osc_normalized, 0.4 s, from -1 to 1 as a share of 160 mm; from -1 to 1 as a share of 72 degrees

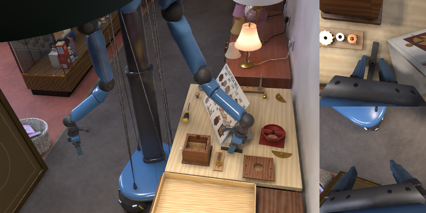R 132 -449 726, 0 0 -100, 98 22 0, 94. L 426 435 817, -13 -28 -95, -90 44 0, 36. Base. Camera 1626 31 2111, -79 3 -61, 12 99 -10

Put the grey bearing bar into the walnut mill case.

[0.000, 0.000, 0.000, 0.000, 0.000, 0.000, -1.00, -0.001, 0.002, -0.001, 0.000, 0.000, 0.000, 0.99, 0.000, 0.000, 0.000]
